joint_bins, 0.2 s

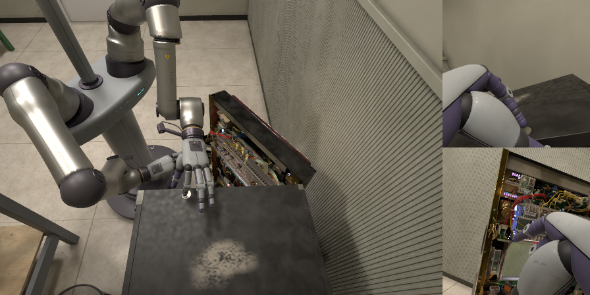R joints 25 88 128 -64 -72 -24, 352 -24 563, 11 70 -71, 68 47 57, 90, tips 27 -35 124, 28 115 137, 5 27 83, -11 24 77. L joints -31 66 103 -23 -51 10, 560 -223 827, 22 -65 -73, -63 48 -61, 99, tips 44 14 133, 22 -48 130, 6 -154 125, -21 -148 118. Camera 761 -417 1420, -26 51 -82, 88 47 1

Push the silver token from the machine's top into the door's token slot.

128 128 128 128 128 128 217 128 128 128 128 128 128 128 128 128 128 128 128 128 131 126 128 128 128 235 124 127 129 128 128 128 128 128 128 128 128 128
